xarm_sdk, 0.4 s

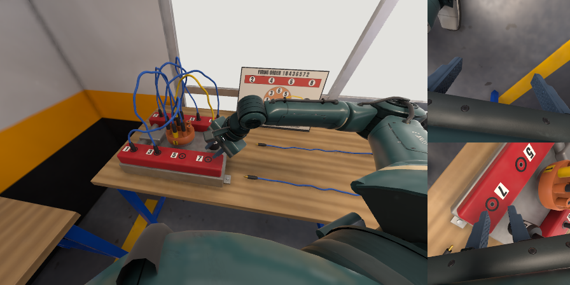R 428 -140 963, 38 33 -86, 79 37 49, 30. L 54 376 425, -1 -2 -100, 1 100 -2, 110. Base. Head -20 43. Camera 107 -29 1318, 69 -25 -68, -34 -94 0
right.set_servo_cartesian([428.1, -140.4, 962.9, 150.6, -7.1, 119.0])
right.set_gripper_position(229)
left.set_servo_cartesian([53.6, 376.0, 425.2, -179.1, -0.4, 179.5])
left.set_gripper_position(850)
base.move(0.0, 0.0, 0.0)
head.move(-20.0, 43.0)

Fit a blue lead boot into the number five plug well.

right.set_servo_cartesian([395.1, -235.6, 933.0, 157.4, -27.2, 96.8])
left.set_servo_cartesian([53.5, 375.8, 424.8, -179.1, -0.4, 179.5])
base.move(0.1, 0.0, 0.0)
